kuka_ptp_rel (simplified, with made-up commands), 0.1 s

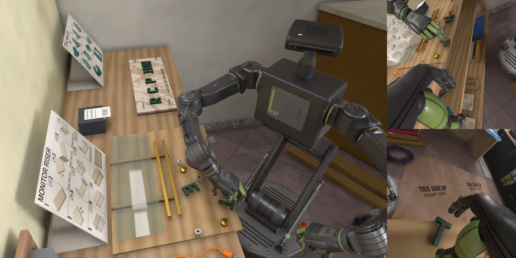R joints 84 15 -80 68 116 -80 -66, 485 24 68, -1 0 -100, -45 89 0, 69, tips 15 5 124, 24 89 125, 7 90 125, -10 40 66, -21 39 59. L joints 88 60 -78 71 122 -91 -76, 490 347 112, -1 -1 -100, -1 100 -1, 50, tips 15 -14 124, 24 -79 125, 7 -79 125, -10 -40 66, -21 -39 60. Torso joints 327. Base. Camera 1097 417 984, -56 -51 -65, -68 73 1

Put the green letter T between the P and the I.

R: PTP_REL {A1 -0.11, A2 -0.14, A3 -0.03, A4 -0.16, A5 -0.09, A6 0.06, A7 -0.07}
R: GRIP(69.5)
L: PTP_REL {A1 -0.02, A2 0.00, A3 0.00, A4 -0.06, A5 0.01, A6 -0.02, A7 -0.05}
L: GRIP(49.6)
